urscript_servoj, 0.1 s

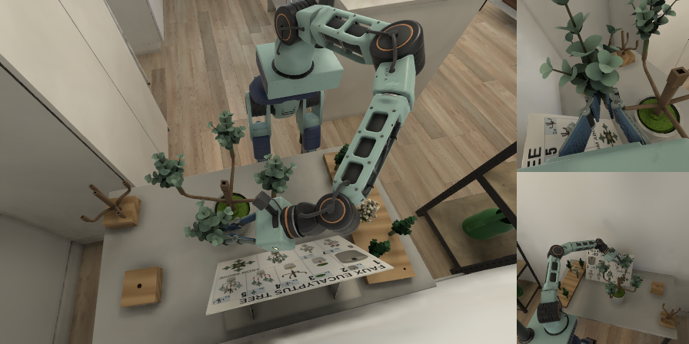R joints -22 73 -61 74 -2 56 95, 572 -335 280, -21 -83 -52, -97 25 0, 11. Torso joints 410. Base. Camera 756 -263 843, -51 8 -86, 21 98 -3
servoj([-0.3768, 1.2713, -1.0709, 1.2837, -0.0361, 0.9717, 1.6620])
rq_move(234)
set_torso([0.410])
set_base([0.000, 0.000, 0.0000])

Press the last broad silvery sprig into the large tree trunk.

servoj([-0.3752, 1.2782, -1.0682, 1.2817, -0.0339, 0.9694, 1.6662])
rq_move(254)
set_base([0.000, 0.000, -0.0001])
